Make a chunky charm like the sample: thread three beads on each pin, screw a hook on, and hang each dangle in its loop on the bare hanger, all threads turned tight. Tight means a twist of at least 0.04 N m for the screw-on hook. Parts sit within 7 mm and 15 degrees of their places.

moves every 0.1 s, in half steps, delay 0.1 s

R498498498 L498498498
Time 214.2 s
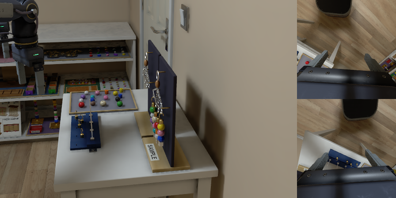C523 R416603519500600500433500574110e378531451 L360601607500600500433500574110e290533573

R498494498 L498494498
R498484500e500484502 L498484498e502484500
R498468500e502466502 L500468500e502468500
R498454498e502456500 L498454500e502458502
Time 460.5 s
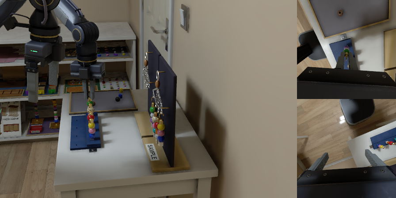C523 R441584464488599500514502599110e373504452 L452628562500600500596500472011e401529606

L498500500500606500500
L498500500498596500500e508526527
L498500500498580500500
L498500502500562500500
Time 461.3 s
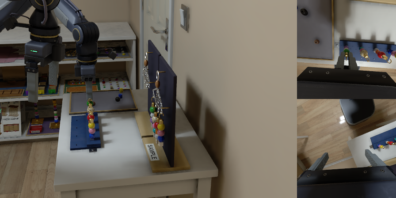C523 R441584464488599500514502599110e373504452 L452628562500600500515500401011e403536613

L498500500500508500500
L498500500500508500500
L498500502500506500500
L498500502500504500500
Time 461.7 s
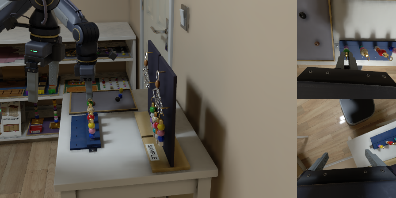C523 R441584464488599500514502599110e373504452 L452628562500600500509500400011e403537613

hold
L498500500
hold
L498500500500500500513
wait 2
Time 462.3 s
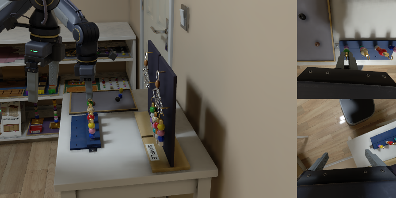C523 R441584464488599500514502599110e373504452 L452628562500600500507500400011e403537613

hold
hold
hold
hold
L498496500500488498500
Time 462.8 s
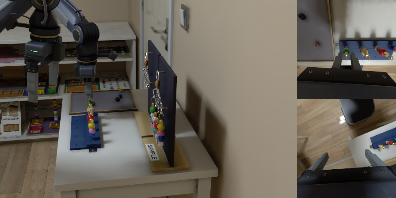C523 R441584464488599500514502599110e373504452 L452628562500600500507500400024e403537613

L498490500500474498500
L498484500500450500500
L498478502500426500500
L498474502500406500500
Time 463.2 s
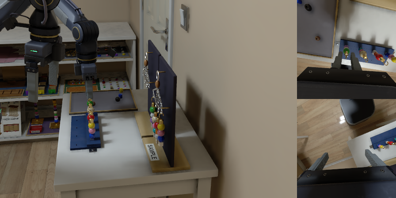C523 R441584464488599500514502599110e373504452 L452626562500600500534500406024e402535612

L498472500500398500500
L498476500500392500500e487476483
L496482500500394500500
L494488500500392500500
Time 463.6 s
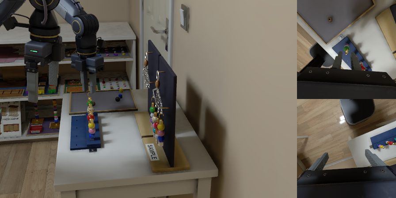C523 R441584464488599500514502599110e373504452 L452621562500600500589500455024e399528608

L494490500500392500500
L492492500500390500500
L492496500500394500503
L494498500500394500500
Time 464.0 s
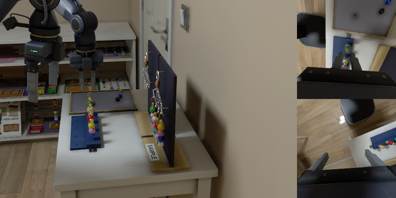C523 R441584464488599500514502599110e373504452 L451619561500600500595500532024e396523603

L494498500500394498500
L494498500500390494500
L494498500499392486500
L496500500496404472500
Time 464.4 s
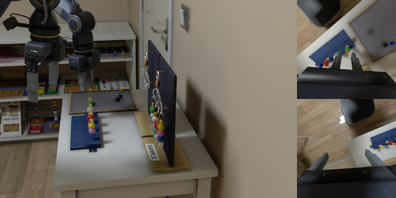C523 R441584464488599500514502599110e373504452 L450619561503600501544498590027e394519597

L496502502495416458500
L496500502496442460500
L498498500498474470500
L502500502501490476500e481486477
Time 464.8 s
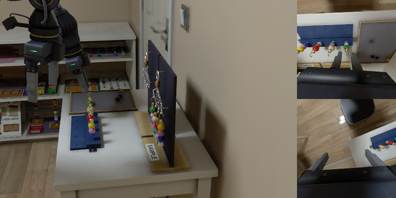C523 R441584464488599500514502599110e373504452 L450620561528596505493497600027e385511589

L500500502501494478500
L498498500501494478500
L498498500501494478500
L500498502501494478500
